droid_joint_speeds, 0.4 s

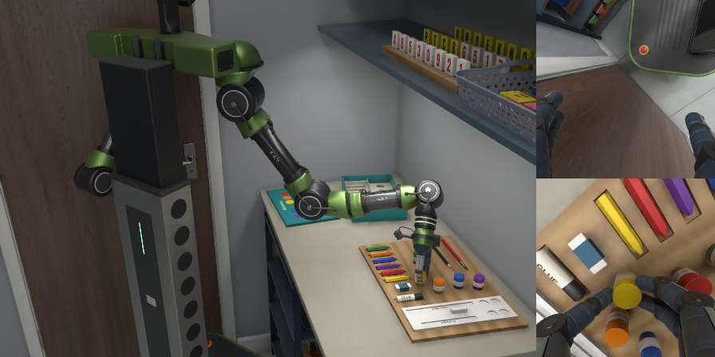R joints 65 28 76 -41 -106 -93, 243 -744 903, 0 0 -100, 96 29 0, 21, tips 0 -20 145, 12 19 146, -12 19 146. L joints 1 -48 125 0 -104 -1, 128 221 768, 21 0 -98, -98 0 -21, 126, tips 0 75 145, 12 -74 147, -12 -74 147. Torso joints 652. Base. Camera -1103 -1330 1857, 69 60 -41, 64 -77 -4

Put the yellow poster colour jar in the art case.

[-0.22, -0.16, 0.61, -0.08, -0.16, -0.18, 0.95, 0.000, 0.000, 0.000, 0.000, 0.000, 0.000, 0.000, -0.002, -0.002, 0.01, 0.00, 0.00, 0.00, 0.00, -0.01, 0.00, 0.000, 0.000, 0.000, 0.000, 0.000, 0.000, 0.000, 0.000, 0.000, 0.000, 0.000, 0.000, 0.000]
